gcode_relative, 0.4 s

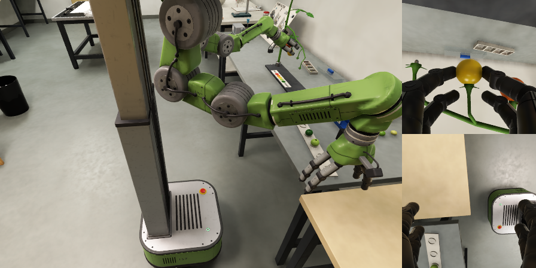R 428 -417 975, 0 0 -100, -100 4 0, 126, tips 18 -74 147, 18 74 147, -18 74 147, -18 -74 147. L 705 511 982, 80 16 -58, -20 98 -1, 28, tips 20 21 146, 18 -22 147, -18 -21 147, -18 26 147. Base. Camera 48 -768 1456, 8 77 -63, 99 -10 -1

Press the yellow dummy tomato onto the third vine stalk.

T1 G91 G1 X-1.3 Y-0.6 Z0.3
T2 G91 G1 X-1.7 Y-0.8 Z-22.1 A0.0 B0.0 C0.0 S13.3
